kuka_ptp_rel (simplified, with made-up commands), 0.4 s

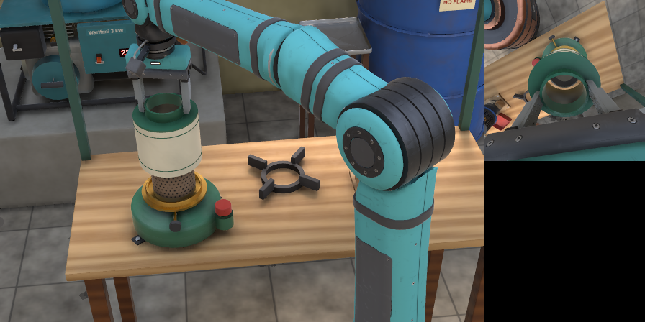R joints -13 -2 97 0 85 47, 626 129 1007, 0 0 -100, 57 82 0, 75. Camera -520 509 1799, 71 -34 -62, -45 -89 -4

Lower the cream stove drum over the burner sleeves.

PTP_REL {A1 0.00, A2 0.40, A3 5.02, A4 0.00, A5 -5.43, A6 0.02}
GRIP(65.2)
